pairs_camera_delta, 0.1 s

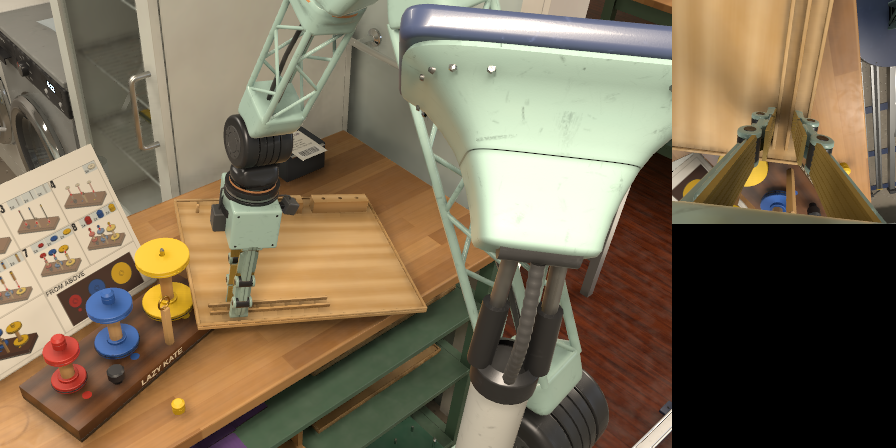R -180 138 1319, -17 80 57, 28 60 -75, 25. Base. Camera 1012, 4 -79 -62

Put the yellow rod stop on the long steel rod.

position x=+9 y=-2 z=+2 rotation rx=+0.5 ry=-0.9 rz=-0.8 grip=-9 | base forward=+0 left=+0 turn_left=+0.0
